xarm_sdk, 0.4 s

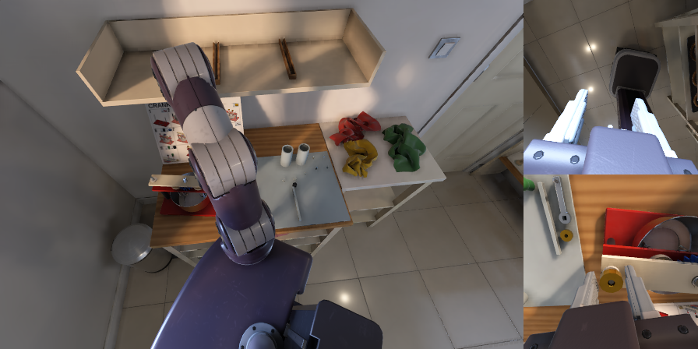R 294 -379 195, -1 0 -100, 80 61 -1, 38. L 260 249 293, 0 0 -100, 0 -100 0, 60. Base. Head -67 58. Camera -31 -64 899, 21 -48 -85, -92 -40 0
right.set_servo_cartesian([293.6, -379.3, 195.3, -179.3, -0.2, 127.3])
right.set_gripper_position(341)
left.set_servo_cartesian([260.5, 249.1, 292.8, 180.0, 0.1, 0.0])
left.set_gripper_position(543)
base.move(0.0, 0.0, 0.0)
head.move(-66.5, 58.0)

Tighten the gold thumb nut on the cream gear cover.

right.set_servo_cartesian([293.9, -378.9, 195.5, -179.3, -0.2, 127.3])
right.set_gripper_position(223)
left.set_servo_cartesian([260.4, 249.2, 292.8, 180.0, 0.1, 0.0])
base.move(0.2, 0.0, 0.0)
head.move(-66.4, 58.0)
